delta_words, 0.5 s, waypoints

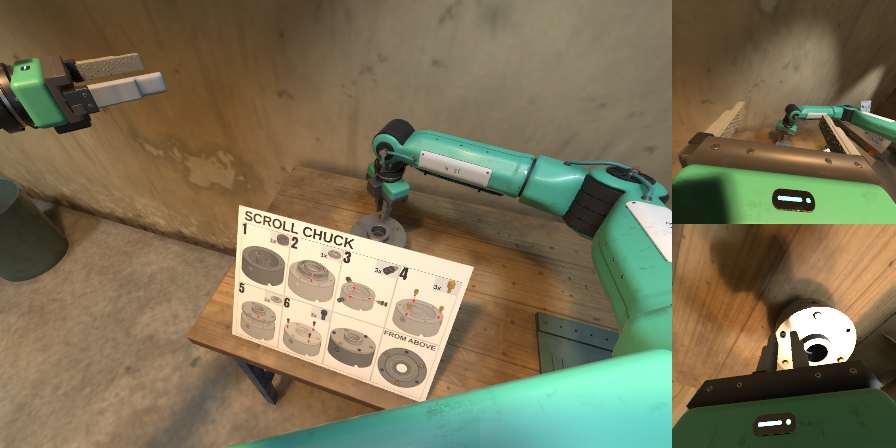R 119 594 543, 0 100 -2, 44 -1 -90, 19. L -247 182 405, 80 7 60, 60 -14 -79, 110. Base. Camera 690, 0 77 64, 100 0 0

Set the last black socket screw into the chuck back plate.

R right 62 up 25 near 39 ccw 11 L right 0 tipaway 0 B500500500
